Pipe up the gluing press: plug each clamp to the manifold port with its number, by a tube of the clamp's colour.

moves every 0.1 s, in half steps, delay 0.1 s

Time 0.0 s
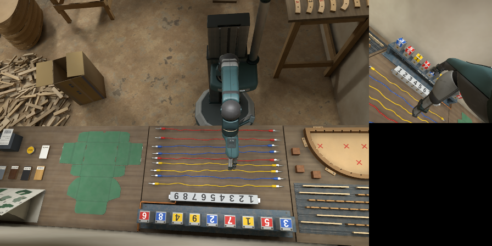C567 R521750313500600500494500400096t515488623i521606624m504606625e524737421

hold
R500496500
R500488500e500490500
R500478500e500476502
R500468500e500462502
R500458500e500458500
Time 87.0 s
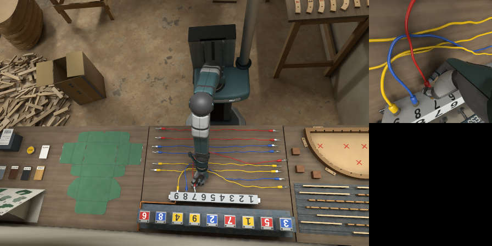C567 R471839291440547435564577497004t515534625i516561625m506544574e492708354

Rt500506498i501495498
Rt501517494i503485494m500500498
R502496500t503527488i505476489m500500497
R506494500t503528487i505475488
R508492500500498500500i505474488m500500497
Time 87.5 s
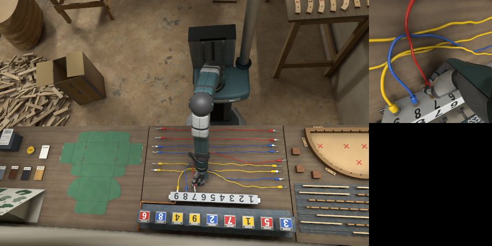C567 R472839291440547435564577497000t516537624i516559625m507544572e492708354

R508490498t503525489m500500497
R504492496m500500497
R502494492m500500497
R500498488t501515494i502487495m500500497
R500496486t501516493i502487494m500500497
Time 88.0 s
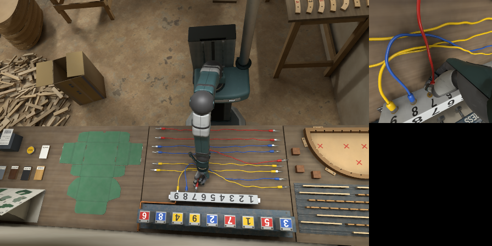C567 R473837291441548435564577498000t517543622i517551623m507544567e492707355

R500496484t499496501i499506502m500499507
R500496484t500506498i501496498m500499506
R500496486t498497501i499503501m500500507
R502496490t499509497i501491497m500500501
R502498490t501518492i503482492m500500497
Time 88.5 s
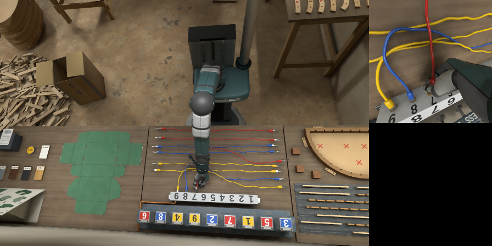C567 R473837288441548435564577498000t517541623i517555624m507543573e492707354

Rt501523489i504477488
R502498498i504479489m500500497
R502498502m500500497
Ri503481490m500500497
Rt501521490m500500497
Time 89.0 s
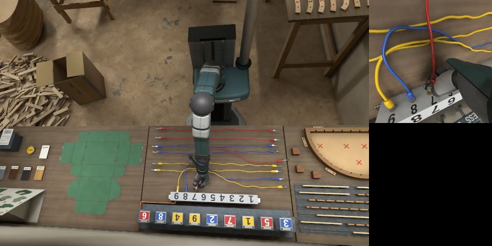C567 R472838288441547435564577498000t518543622i517552623m507543568e492708354

R504496502m500500497
Rm500500497
Rt500513494i503487494m499500500
Rt498501500i500499500m500500505
Rt498489502i498511502m500500505
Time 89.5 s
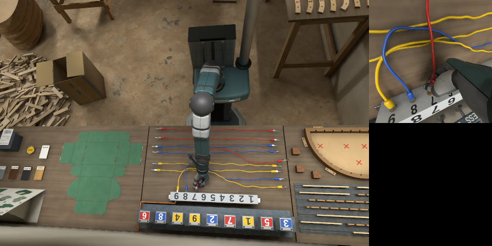C567 R473838288441547435564577498000t518543622i519552623m506543565e492708354

Rt497485502i497513502m500500506
Rt497485501i497512501m500500505
R500500500i498508500
Rt499497500i499502500
hold
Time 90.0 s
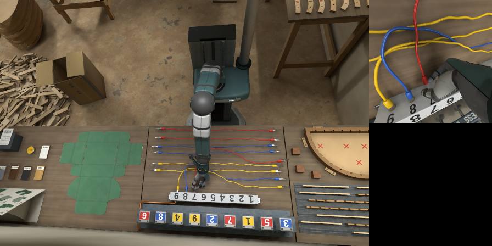C567 R473837288441547434564577498014t515526624i515567625m507543574e493707354

Rt500501500
R498502500
R496504500
hold
hold
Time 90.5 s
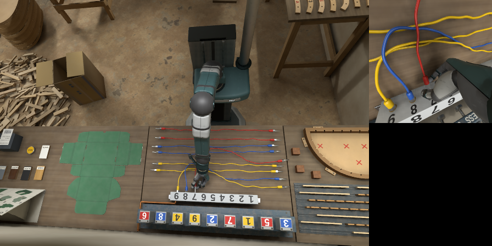C567 R472838288441547435564577498013t515527624i515567625m507543574e492708354

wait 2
R502502506
R502502514500502498500
R504502516
R502502514
R502502508
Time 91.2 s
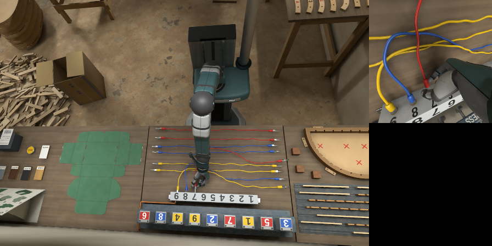C567 R473838291441548435564576497013t515527624i515567625m507543574e492707354

hold
hold
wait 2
R498504502
R498508504
hold
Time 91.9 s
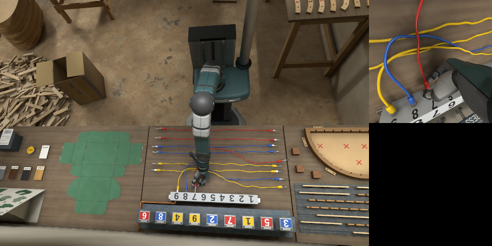C567 R473839292441548435564576497013t515527624i515567625m507543574e492708354

hold
hold
hold
R498500500
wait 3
Rt500505500i500495500
R500502498
Rt500505500i500495500
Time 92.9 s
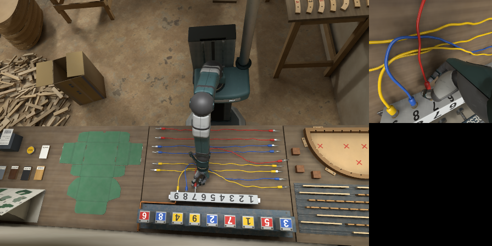C567 R473839292440548435564577497009t515529624i515565625m507543574e492708354

Rt500505500i501495500
Rt500504500i501495500
R500500500500500500500t500505500i501495500
Rt501505498i501494498
R500498500t501516494i502485494m500500498
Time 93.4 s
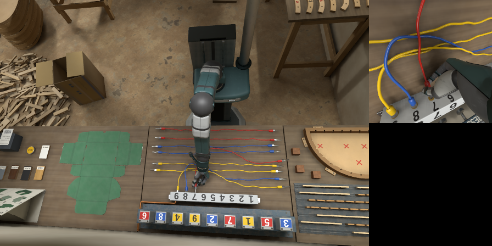C567 R473840292440548435564576497003t515534625i516560626m507543574e492708354

R500496500t503525489i505476488m500500497
R502494500t503528488i505475488m500500497
R502490500t502524490i504478490m500500497
R502488498t501516495i502486495m500500497
R502490494t501511497i502490497m500500497
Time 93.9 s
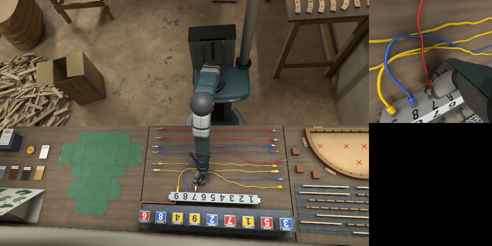C567 R473838292441548435564576497000t515537624i517557625m507544570e492707355

R500494490m500500497
R498496490i502489496m500500497
R498498490m500500497
R496496488t501513495i501486495m500500497
Rt501516494i502484494
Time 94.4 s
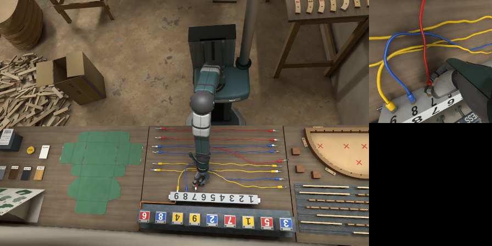C567 R473837290441548435565576497000t516537624i517557625m507544565e492707355

R500496488t501519492i503481492m500501498
R504496488498498500500t502520491i504478490
R502500488t502523490i505476488
R500502486t502524489i505475487
R498500488t501524489i504475488
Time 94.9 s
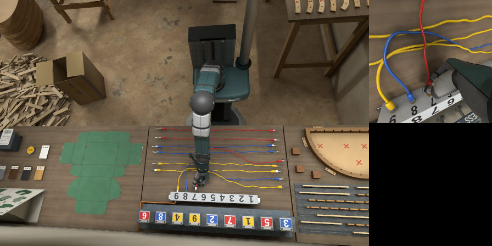C567 R473838290441548435564576498000t517538623i517556625m507545563e492707354

R496498488498500500500
R496494488
R500492490
R506492496t499519491i504480490
R508494500
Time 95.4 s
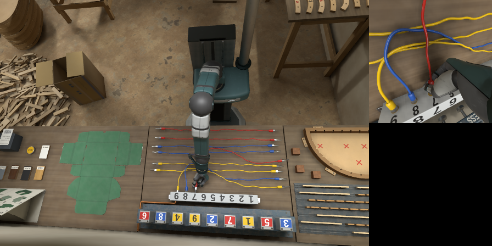C567 R472838289441548436564576498000t519542622i517553624m507545563e492708354

hold
hold
R504496500500500500500t498515494i503484493
R500500500t499505498i501495498
Rt500499500i500501500
Rt500497500i499503500
